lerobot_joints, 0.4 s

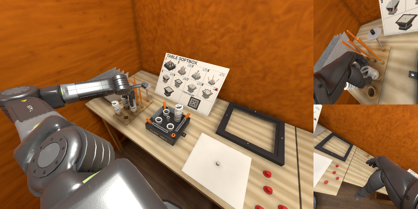R joints 101 59 -52 119 -96 109 -125, 391 -256 1213, 0 0 -100, 100 0 0, 96, tips 15 -12 123, 21 106 124, 4 106 125, -13 107 122, -28 104 102. L joints 110 106 -120 119 43 -71 78, 321 561 907, 0 0 -100, -58 -81 0, 35, tips 15 -21 124, 24 -70 125, 6 -71 125, -10 -40 63, -21 -40 57. Torso joints 301. Base. Head 46 42. Camera 64 62 1397, 49 53 -69, 72 -69 -2
{"right_j1.pos": 101.4, "right_j2.pos": 58.9, "right_j3.pos": -52.2, "right_j4.pos": 119.1, "right_j5.pos": -95.7, "right_j6.pos": 108.5, "right_j7.pos": -125.2, "right_grip.pos": 100, "right_thumb_x.pos": 14.9, "right_thumb_y.pos": -12.0, "right_thumb_z.pos": 123.1, "right_index_x.pos": 21.1, "right_index_y.pos": 105.6, "right_index_z.pos": 124.2, "right_middle_x.pos": 3.9, "right_middle_y.pos": 106.3, "right_middle_z.pos": 125.3, "right_ring_x.pos": -12.6, "right_ring_y.pos": 106.7, "right_ring_z.pos": 121.6, "right_little_x.pos": -28.1, "right_little_y.pos": 104.4, "right_little_z.pos": 102.2, "left_j1.pos": 110.3, "left_j2.pos": 105.9, "left_j3.pos": -119.8, "left_j4.pos": 119.0, "left_j5.pos": 43.0, "left_j6.pos": -71.1, "left_j7.pos": 78.4, "left_grip.pos": 36, "left_thumb_x.pos": 14.8, "left_thumb_y.pos": -20.5, "left_thumb_z.pos": 124.2, "left_index_x.pos": 24.4, "left_index_y.pos": -69.5, "left_index_z.pos": 125.5, "left_middle_x.pos": 6.3, "left_middle_y.pos": -70.8, "left_middle_z.pos": 125.2, "left_ring_x.pos": -9.7, "left_ring_y.pos": -40.0, "left_ring_z.pos": 62.8, "left_little_x.pos": -21.0, "left_little_y.pos": -40.3, "left_little_z.pos": 56.6, "t1.pos": 301.3, "forward.pos": 0.0, "left.pos": 0.0, "turn_left.pos": 0.0, "pan.pos": 46.4, "tilt.pos": 42.4}

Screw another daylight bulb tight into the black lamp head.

{"right_j1.pos": 101.5, "right_j2.pos": 58.9, "right_j3.pos": -52.2, "right_j4.pos": 119.1, "right_j5.pos": -95.6, "right_j6.pos": 108.6, "right_j7.pos": -125.2, "right_grip.pos": 100, "right_thumb_x.pos": 14.9, "right_thumb_y.pos": -12.0, "right_thumb_z.pos": 123.1, "right_index_x.pos": 21.1, "right_index_y.pos": 105.6, "right_index_z.pos": 124.3, "right_middle_x.pos": 3.9, "right_middle_y.pos": 106.3, "right_middle_z.pos": 125.3, "right_ring_x.pos": -12.6, "right_ring_y.pos": 106.7, "right_ring_z.pos": 121.6, "right_little_x.pos": -28.2, "right_little_y.pos": 104.3, "right_little_z.pos": 102.2, "left_j1.pos": 113.1, "left_j2.pos": 107.0, "left_j3.pos": -115.2, "left_j4.pos": 120.3, "left_j5.pos": 46.8, "left_j6.pos": -76.5, "left_j7.pos": 74.0, "left_grip.pos": 20, "left_thumb_x.pos": 16.1, "left_thumb_y.pos": -39.0, "left_thumb_z.pos": 120.2, "left_index_x.pos": 23.2, "left_index_y.pos": -59.5, "left_index_z.pos": 123.5, "left_middle_x.pos": 6.1, "left_middle_y.pos": -62.6, "left_middle_z.pos": 123.0, "left_ring_x.pos": -9.7, "left_ring_y.pos": -40.2, "left_ring_z.pos": 58.8, "left_little_x.pos": -21.0, "left_little_y.pos": -40.3, "left_little_z.pos": 54.6, "t1.pos": 300.9, "forward.pos": -0.1, "left.pos": 0.1, "turn_left.pos": 0.0, "pan.pos": 46.4, "tilt.pos": 42.4}
